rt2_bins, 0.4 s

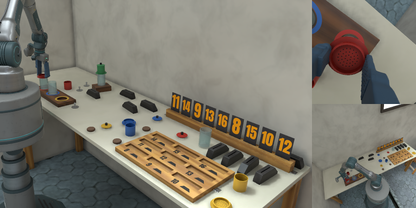R 312 452 120, -5 13 -99, -42 90 14, 58. Base. Camera -262 -1631 740, 55 75 -37, 81 -58 3

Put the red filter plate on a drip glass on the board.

0 128 128 125 128 128 128 97 128 128 128
